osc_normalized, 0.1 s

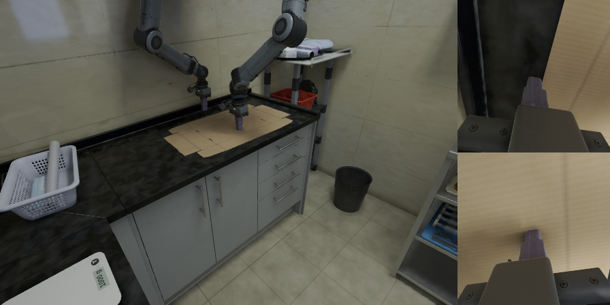R 80 -7 815, 0 0 -100, -76 -65 0, 0. L 284 201 850, 0 0 -100, -76 -65 0, 0. Base. Camera -1046 -55 1338, 86 8 -51, 6 -100 -6

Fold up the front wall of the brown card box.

[-0.057, 0.035, 0.000, 0.000, 0.000, 0.000, 1.00, 0.001, 0.002, -0.028, 0.000, 0.000, 0.000, 1.00, 0.000, 0.000, 0.000]
